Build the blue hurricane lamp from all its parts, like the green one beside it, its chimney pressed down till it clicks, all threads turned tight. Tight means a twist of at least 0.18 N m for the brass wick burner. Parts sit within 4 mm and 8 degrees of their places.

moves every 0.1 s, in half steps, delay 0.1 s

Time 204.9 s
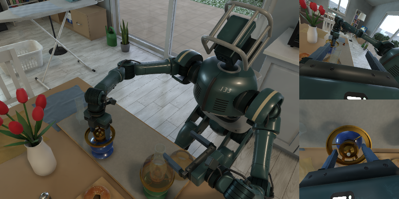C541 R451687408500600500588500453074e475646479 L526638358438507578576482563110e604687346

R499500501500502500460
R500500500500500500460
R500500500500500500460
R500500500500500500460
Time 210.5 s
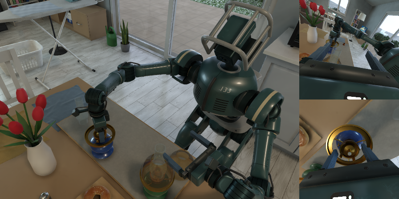C541 R451688408500600500453500588074e475650478 L526638358438507578576482563110e604687346

R500500500500390500500
R500500500500390500500
R500500500501388501500
R500500500503388500500
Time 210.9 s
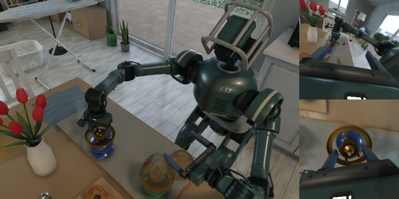C541 R451688409500600500403500525074e475649478 L526638358438507578576482563110e604687346

R500500500501388499500
R500500500500390500500
R500500500500390500500
R500500500501390501500
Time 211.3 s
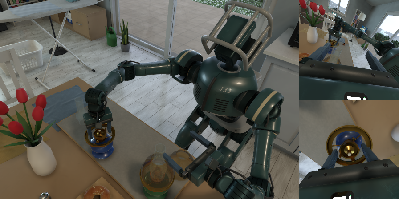C541 R451688408500600500417500445074e475648479 L526638358438507578576482563110e604687346

R500500500501390501500
R499500501503390500500
R499500501503388500500
R500500500501388499500
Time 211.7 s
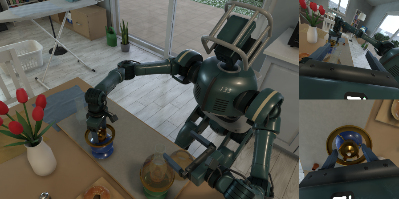C541 R451688409500600500485500401074e475647479 L526638358438507578576482563110e604687346

R501500499500390500500
R500500500500390500500
R500500500501388501500
R500500500501396501500
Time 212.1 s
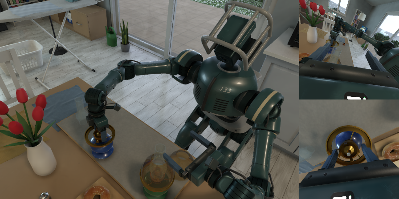C541 R451688409500600500563500423074e475647479 L526638358438507578576482563110e604687346

R500500500501436501500
R499500501500478500500
hold
hold
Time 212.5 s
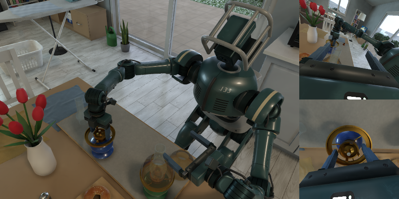C541 R451688409500600500588500453073e475646479 L526638358438507578576482563110e604687346

R500502500500500500460
R500500500500500500460
R500500500500500500460
R500500500500500500460
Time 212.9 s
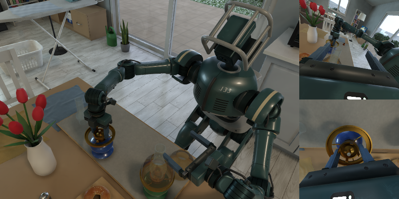C541 R451688409500600500588500453058e475646479 L526638358438507578576482563110e604687346

R501500499500508500490
R501500499500546500490
R501500499500588500490
R501500499499608499500
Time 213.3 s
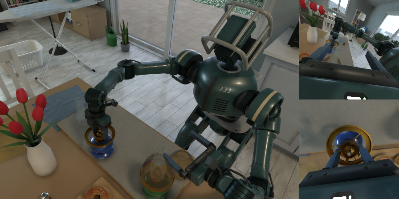C541 R451688409500600500575500433058e475646479 L526638358438507578576482563110e604687346

R501500499499610499500
R501500499499612499500
R501500499497610500500
R501500499497610500500
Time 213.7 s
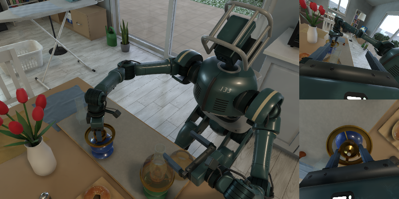C541 R451688409500600501501501400058e475647478 L526638358438507578576482563110e604687346

R501500499497612500500
R501500499497612500500
R501500499496612502500
R501500499496612502500
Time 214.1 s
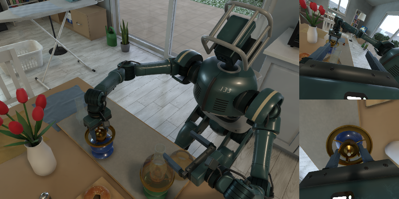C541 R451688409500600501426501432058e475647478 L526638358438507578576482563110e604687346

R500500500496610502500
R499500499496610502500
R499500499499610501500
R500500500499612501500
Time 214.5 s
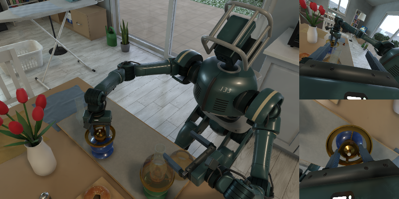C541 R451688409501600500400501509058e475648478 L526638358438507578576482563110e604687346

R500500500499610501500
R500500500499610501500
R500500500500612503500
R501500499500612500500e501510496
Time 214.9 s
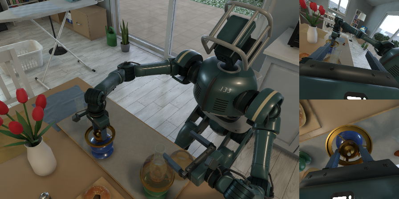C541 R451688409501600500440501580058e475649478 L526638358438507578576482563110e604687346

R501500499500612500500
R501500499500612500500
R501500499500610500500
R501500499497610500500
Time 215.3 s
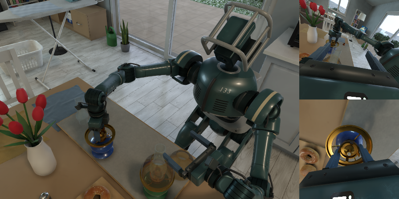C541 R451688409500600500520500598058e475651478 L526638358438507578576482563110e604687345

R501500499497612500500
R501500499497612500500
R501500499497610500500
R501500499497610500500
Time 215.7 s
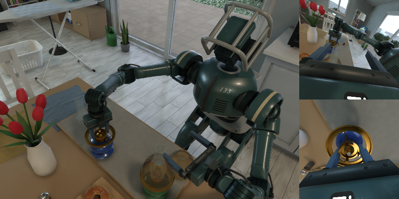C541 R451688409500600501586499551058e476652477 L526638358438507578576482563110e604687345

R500500500497602500500
R500500500497564500500
R500498500499524501500
hold
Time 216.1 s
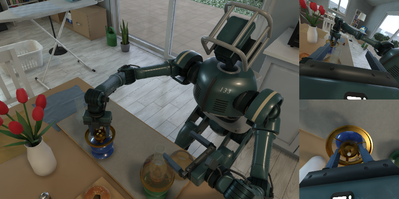C541 R451688409501600500600499493058e476653477 L526638358438507578576482563110e604687345

hold
R500500500499500501516
hold
hold
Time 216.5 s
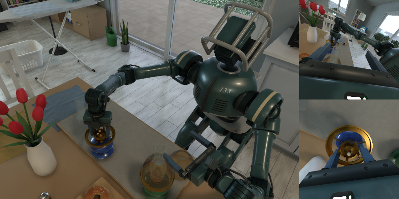C541 R451688409500600500600500493065e476653477 L526638358438507578576482563110e604687345

R499500499
R499500499500492500500
R500500500501456501500
R500500500503416500500
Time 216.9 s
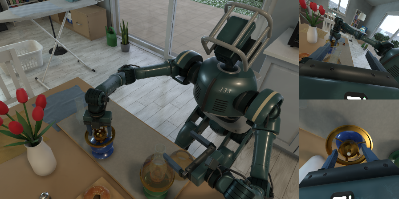C541 R451688408500600500600500500074e476653477 L526638358438507578576482563110e604687345

R500500500503398500500
R501500499500396500500
R500500500500394500500
R499500501501394501500
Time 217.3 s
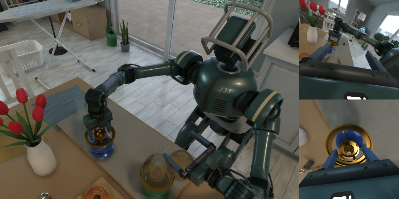C541 R451688408500600500573500568074e476652477 L526638358438507578576482563110e604687345

R500500500501394501500
R500500500503392500500
R500500500503392500500
R500500500500394500500
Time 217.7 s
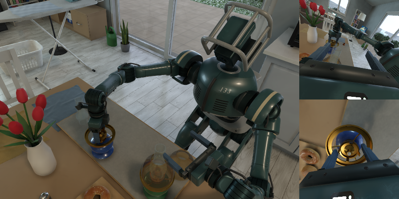C541 R451688408500600500501500600074e476651478 L526638358438507578576482563110e604687345

R500500500500396500500
R500500500501394501500
R501500499501394501500
R500500500501394499500
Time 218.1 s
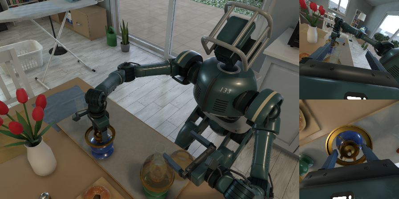C541 R451688408500600500430500571074e475650478 L526638358438507578576482563110e604687345

R499500501501394499500
R500500500501394501500
R500500500501394501500
R500500500500394500500
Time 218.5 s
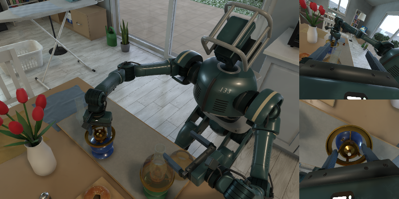C541 R451688408500600500400500499074e475649478 L526638358438507578576482563110e604687345

R500500500501394499500
R500500500503394500500
R500500500501394501500
R500500500500396500500
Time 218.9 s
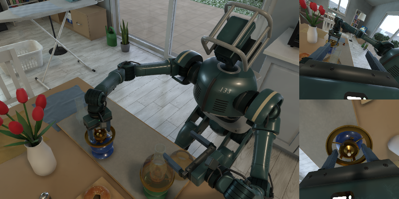C541 R451688408500600500431500428074e475648478 L526638358438507578576482563110e604687345

R500500500500394500500
R500500500501402501500
R501500501501438501500
R500500500501478499500
